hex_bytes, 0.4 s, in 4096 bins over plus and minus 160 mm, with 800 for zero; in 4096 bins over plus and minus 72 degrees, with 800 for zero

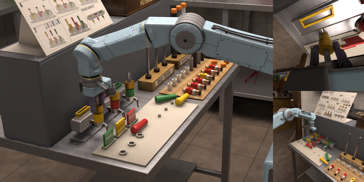R -166 630 1346, 1 100 0, 56 0 83, 36. Base. Camera 741, -2 39 92, 100 4 0

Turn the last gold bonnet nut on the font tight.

89E8498038047FFD2EA3A800800800
